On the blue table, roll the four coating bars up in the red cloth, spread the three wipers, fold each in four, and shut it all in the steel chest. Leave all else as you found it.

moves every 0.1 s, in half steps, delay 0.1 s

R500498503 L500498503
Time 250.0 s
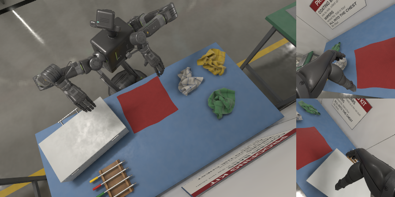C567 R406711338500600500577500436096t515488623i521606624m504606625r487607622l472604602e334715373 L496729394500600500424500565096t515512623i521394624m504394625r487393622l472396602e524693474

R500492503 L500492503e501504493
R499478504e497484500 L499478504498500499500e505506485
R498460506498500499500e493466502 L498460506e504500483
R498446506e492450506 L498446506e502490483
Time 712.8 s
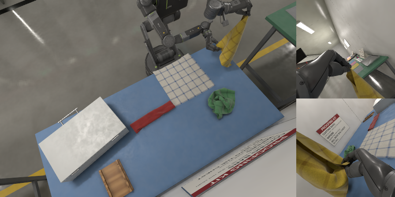C567 R618759454579511440440500420000t517548620i525557625m505546620r490543556l478542551e524764479 L630679449570569516432572485000t517456625i527451625m506454625r490457556l478458551e592669516

R467494493505488507500e453512478
R467494493505488507500e451522489
R468496494505490507500t502516492e454526498
R478496494503494503500e472518499
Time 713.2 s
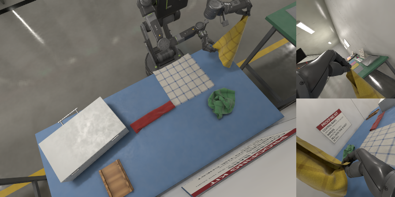C567 R612759452583517447446500416000t516548620i524557626m506546620r490543556l478542551e514768476 L629679449570569516432572485000t517456625i527451625m506454625r490457556l478458551e592668516

hold
hold
hold
hold
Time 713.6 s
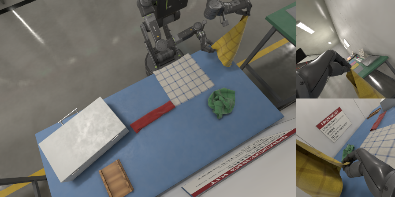C567 R611759452584517448447500415000t516548620i524557626m506546620r490543556l478542551e513769476 L630679449570569516432572485000t517456625i527451625m506454625r490457556l478458551e592669516

hold
hold
hold
hold
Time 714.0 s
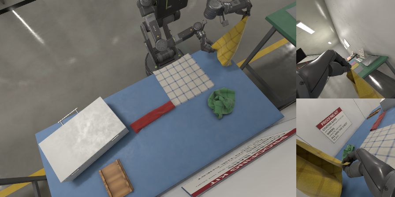C567 R611758452584517448447500415000t516548620i524557626m506546620r490543556l478542551e513769476 L629679449570569516432572485000t517456625i527451625m506454625r490457556l478458551e592669516

hold
hold
hold
hold
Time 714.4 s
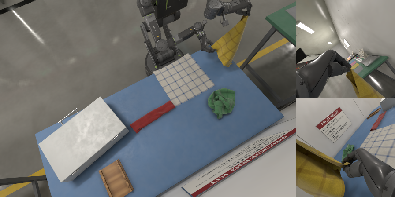C567 R611759452584517448447500415000t516548620i524557626m506546620r490543556l478542551e513769476 L629679449570569516432572485000t517456625i527451625m506454625r490457556l478458551e592669516

hold
hold
hold
hold
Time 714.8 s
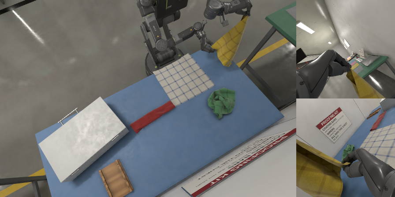C567 R611759452584517448447500415000t516548620i524557626m506546620r490543556l478542551e513769476 L629679449570569516432572485000t517456625i527451625m506454625r490457556l478458551e592669516

hold
hold
hold
hold
